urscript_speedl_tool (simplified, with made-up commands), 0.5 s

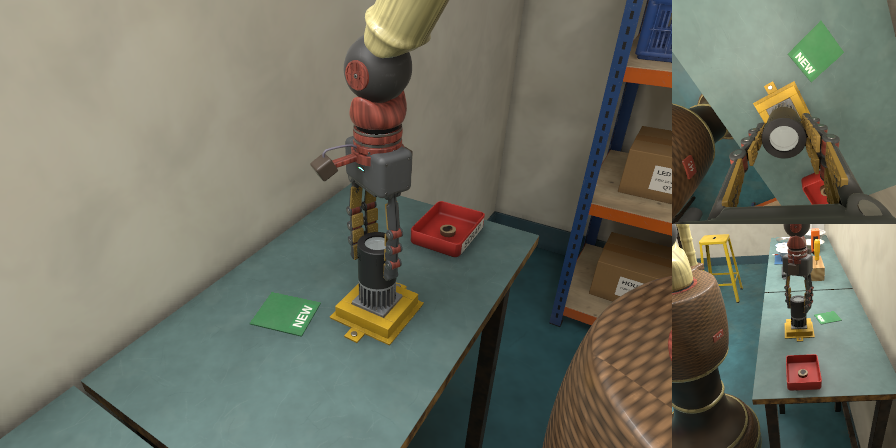R 42 455 627, 0 100 0, -49 0 87, 58. Camera 567, -2 54 84, 100 4 0

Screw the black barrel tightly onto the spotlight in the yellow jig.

speedl(in_tool([0.000, 0.000, -0.001, -0.01, 0.00, 0.72]), a=5)
rq_move(162)
